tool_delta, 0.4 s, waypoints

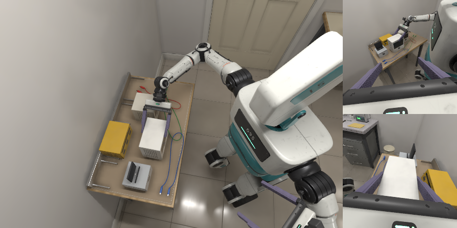R -134 991 427, -19 58 -80, -98 -3 20, 110. L 248 782 79, -58 55 60, 70 -4 71, 128. Camera 1142, -4 88 47, 100 4 0

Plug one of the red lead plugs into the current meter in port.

R500491501504500504486 L500500500500500500500
